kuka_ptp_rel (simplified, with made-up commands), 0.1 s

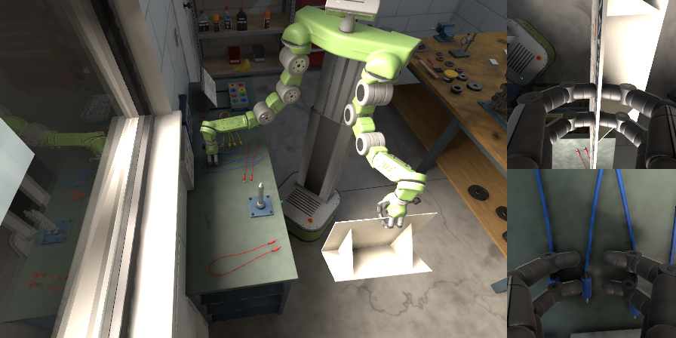R joints 33 5 31 55 144 111 68, 459 -440 4, 0 0 -100, 73 69 0, 22, tips 18 -19 131, 18 19 130, -18 19 130, -18 -19 130. L joints 46 -18 89 46 111 158 -69, 366 493 240, 0 1 -100, 70 72 1, 0, tips 18 13 130, 18 -2 129, -18 -2 129, -18 13 130. Torso joints 762. Base. Camera 1126 437 1250, -48 -41 -78, -64 77 -1

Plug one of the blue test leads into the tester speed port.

R: PTP_REL {A1 -0.16, A2 0.31, A3 -0.37, A4 -0.29, A5 0.25, A6 -0.49, A7 0.41}
R: GRIP(22.5)
